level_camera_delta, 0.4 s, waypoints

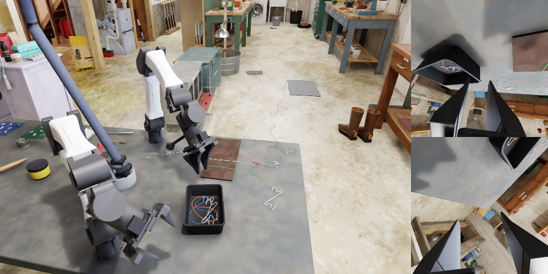R -112 542 451, 76 65 -7, 49 -51 71, 75. L -33 575 778, 41 81 -42, 68 4 73, 34. Camera 1459, -1 50 87, 100 3 0

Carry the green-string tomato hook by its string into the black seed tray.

R500500500 L492533605506475504499
